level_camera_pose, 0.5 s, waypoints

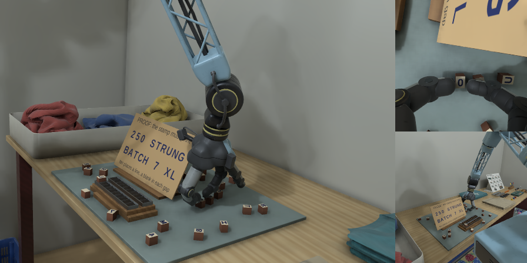R 41 410 959, -10 97 20, 65 -9 76, 15, tips 0 -21 158, 30 125 157, 0 18 160, -30 125 157. Base. Camera 443, 2 25 97, 100 -8 0
R510603490490597520565491576015t500500500i500500500m500500500r500500500 B500500500

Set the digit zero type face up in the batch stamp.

R510603490490597520565491576013t500502500m500498500
